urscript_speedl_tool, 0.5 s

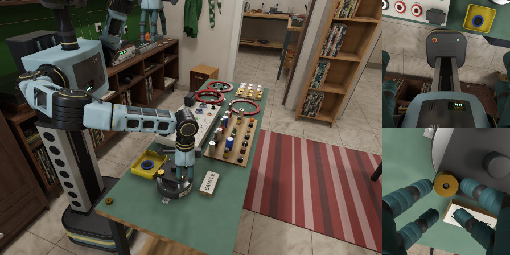R -7 576 548, 0 100 0, -3 0 100, 27, tips 18 -21 131, 19 22 131, -19 16 129, -19 -16 129. L -129 170 852, 0 100 0, -19 0 -98, 112, tips 19 66 131, 19 -66 131, -19 -66 131, -19 66 131. Base. Camera 680, 2 56 83, 100 -3 0

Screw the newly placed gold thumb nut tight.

speedl(in_tool([0.004, 0.019, 0.000, 0.00, 0.00, -1.14]), a=5) # right
rq_move(246) # right
set_thumb([0.000, 0.029, -0.010]) # right
set_index([0.000, -0.044, -0.017]) # right
set_middle([0.000, -0.041, -0.017]) # right
set_ring([0.000, 0.041, -0.017]) # right
speedl(in_tool([0.000, 0.000, 0.000, 0.00, 0.00, 0.00]), a=5) # left
rq_move(0) # left
set_thumb([0.000, 0.000, 0.000]) # left
set_index([0.000, 0.000, 0.000]) # left
set_middle([0.000, 0.000, 0.000]) # left
set_ring([0.000, 0.000, 0.000]) # left
set_base([0.000, 0.000, 0.000])
